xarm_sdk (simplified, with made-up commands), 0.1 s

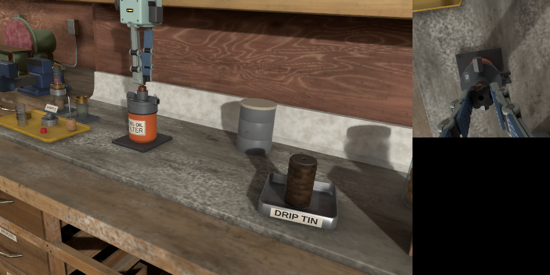R 558 348 185, 0 0 -100, 85 53 0, 30. Base. Camera 197 -452 342, 55 76 -35, 82 -57 6
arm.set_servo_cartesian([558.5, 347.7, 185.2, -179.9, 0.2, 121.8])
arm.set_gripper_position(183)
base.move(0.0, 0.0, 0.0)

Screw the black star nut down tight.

arm.set_servo_cartesian([559.3, 348.5, 185.3, -179.9, 0.2, 94.1])
arm.set_gripper_position(0)
